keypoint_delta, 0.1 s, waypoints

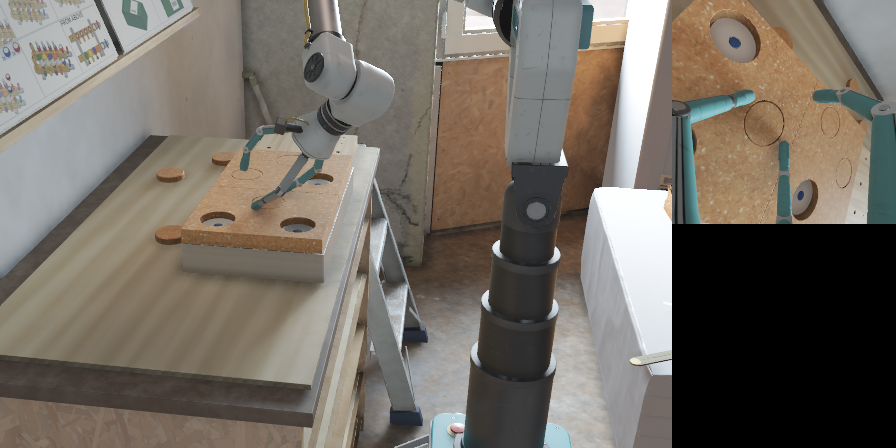R -126 574 1368, -60 72 34, 12 -35 93, 79, tips 0 -46 199, 39 23 199, -40 24 200. Base. Camera 690, 1 43 90, 100 -1 0

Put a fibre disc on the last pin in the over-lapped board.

R466470548492484506511528470t500512499i486491498m514491498 B500500500
